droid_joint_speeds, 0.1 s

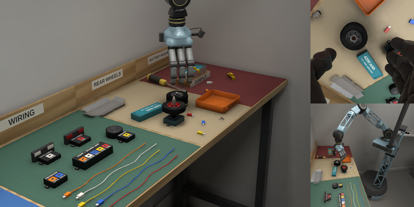R joints -29 57 47 95 -50 53 -88, 411 620 141, -1 -1 -100, -100 -8 1, 103, tips 0 -64 176, 30 62 178, 0 62 178, -30 62 178. Torso joints 637. Base. Camera -1209 875 712, 92 -10 -39, -11 -99 -2

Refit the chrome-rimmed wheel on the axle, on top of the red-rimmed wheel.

[-0.02, 0.17, -0.14, -0.07, -0.10, -0.13, -0.04, 0.32, 0.000, 0.000, 0.000, 0.000, 0.000, 0.000, 0.000, 0.000, 0.000, 0.000, 0.000, 0.000, 0.001, 0.000, 0.000, 0.00]
